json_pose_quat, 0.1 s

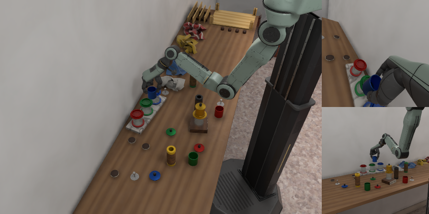R 492 -387 1032, 2 0 -100, 98 -21 1, 28, tips 19 23 149, 20 87 150, 8 54 76, -13 52 67. Base. Camera 902 842 2180, -25 -67 -70, -93 38 -3
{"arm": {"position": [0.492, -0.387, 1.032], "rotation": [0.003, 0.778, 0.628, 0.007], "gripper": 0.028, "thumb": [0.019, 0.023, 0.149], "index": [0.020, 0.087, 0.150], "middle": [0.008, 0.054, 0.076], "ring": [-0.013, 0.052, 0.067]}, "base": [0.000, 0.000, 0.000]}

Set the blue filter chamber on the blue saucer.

{"arm": {"position": [0.464, -0.436, 1.035], "rotation": [0.003, 0.779, 0.628, 0.004], "gripper": 0.013, "thumb": [0.021, 0.044, 0.145], "index": [0.023, 0.065, 0.145], "ring": [-0.013, 0.051, 0.068]}}
